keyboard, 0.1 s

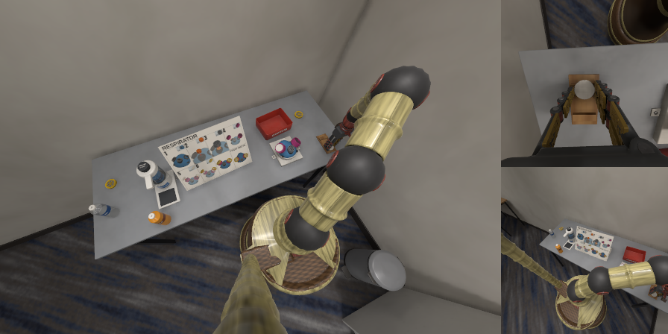R 505 898 556, 0 100 0, -93 0 -38, 44. Base. Camera 936, 0 91 41, 100 0 0

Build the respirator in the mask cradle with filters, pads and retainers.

> r3 x4
